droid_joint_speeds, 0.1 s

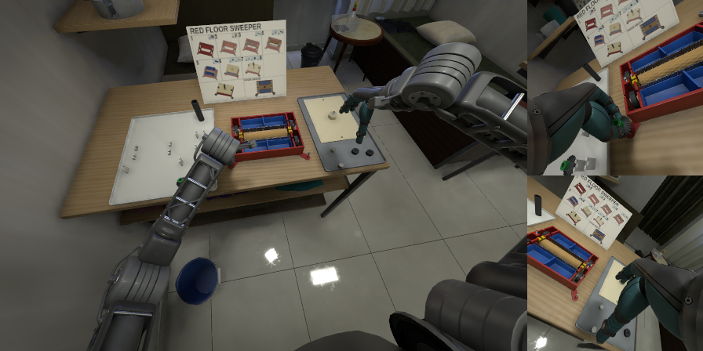R joints 107 92 -89 128 -109 82 -128, 449 -410 1077, -1 0 -100, 96 -29 -1, 96, tips 15 -12 123, 21 106 124, 4 106 125, -13 107 122. L joints 53 1 -54 81 14 -89 52, 611 -64 909, 1 -1 -100, -100 2 -1, 12, tips 15 -33 125, 24 -59 125, 6 -59 126, -10 -43 56. Torso joints 300. Base. Head -25 61. Camera 219 -27 1446, 43 -20 -88, -42 -91 0

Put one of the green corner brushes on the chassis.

[0.00, 0.00, 0.00, 0.00, 0.00, 0.00, 0.00, 0.00, 0.000, 0.000, 0.000, 0.000, 0.000, 0.000, 0.000, 0.000, 0.000, 0.000, 0.000, 0.000, -0.03, 0.01, -0.01, 0.00, -0.02, 0.03, 0.01, 1.00, 0.000, 0.000, 0.000, 0.000, 0.000, 0.000, 0.000, 0.000, 0.000, 0.000, 0.000, 0.000, 0.000, 0.000, 0.000, 0.00, 0.00, 0.00]
